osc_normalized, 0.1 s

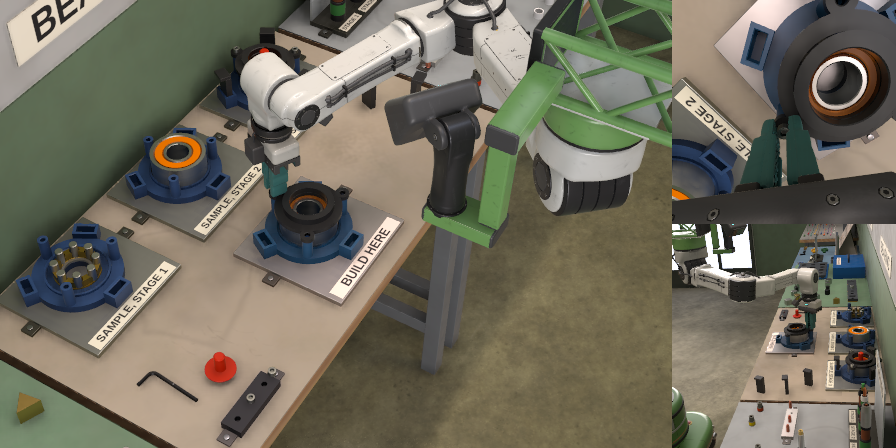R 831 14 81, 1 0 -100, -88 48 -1, 12. Base. Camera 90 1066 1364, 35 -59 -73, -86 -51 0

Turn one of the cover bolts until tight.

[0.000, 0.000, 0.000, 0.005, 0.006, -0.315, 0.85, 0.000, 0.000, 0.000]
